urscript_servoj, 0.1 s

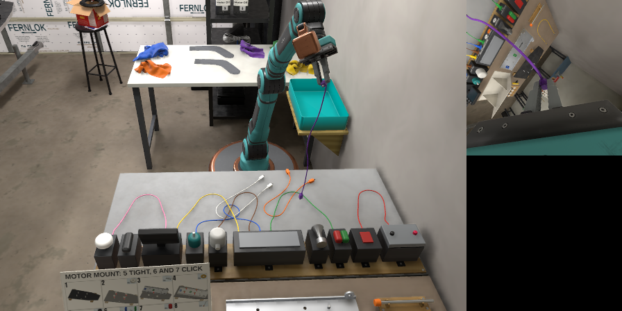R joints -15 15 29 2 85 44, 756 196 646, 75 23 -62, 22 80 56, 13. Camera 1807 1 1209, -76 -6 -65, -9 100 1
servoj([-0.2658, 0.2624, 0.5004, 0.0284, 1.4777, 0.7694])
rq_move(224)

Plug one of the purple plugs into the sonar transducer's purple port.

rq_move(255)
